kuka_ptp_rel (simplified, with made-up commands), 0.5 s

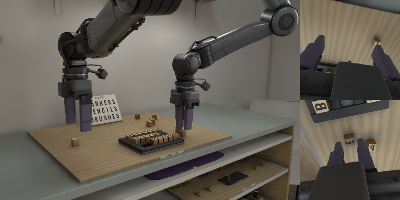R joints -9 34 -52 104 -33 -68 -1, 169 -133 51, 0 0 -100, 100 0 0, 29. L joints -34 0 -9 114 30 -79 68, 220 226 104, 0 0 -100, 100 0 0, 94. Torso joints 760. Base. Camera -478 503 296, 79 -59 -17, -60 -80 0

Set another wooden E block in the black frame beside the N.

R: PTP_REL {A1 1.69, A2 -0.08, A3 -2.80, A4 -3.18, A5 3.36, A6 2.25, A7 -1.41}
R: GRIP(12.9)
